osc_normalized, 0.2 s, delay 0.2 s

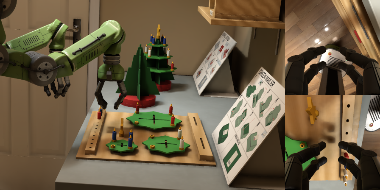R 517 -119 97, 1 -1 -100, -85 53 -2, 24, tips 18 -20 147, 18 20 147, -18 20 147, -18 -20 147. L 439 201 63, -1 1 -100, 35 -94 -1, 26, tips 18 21 146, 18 -21 147, -18 -21 147, -18 21 147. Base. Camera -269 -1545 578, 52 81 -26, 85 -53 6

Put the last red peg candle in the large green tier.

[-0.024, 0.062, -0.017, 0.000, 0.000, 0.000, 0.61, 0.000, 0.000, 0.000, 0.000, 0.000, 0.000, 0.000, 0.000, 0.000, 0.000, 0.000, 0.000, 0.000, 0.000, 0.000, 0.000, 0.000, 0.000, 0.58, 0.000, 0.000, 0.000, 0.000, 0.000, 0.000, 0.000, 0.000, 0.000, 0.000, 0.000, 0.000, 0.000, 0.000, 0.000]
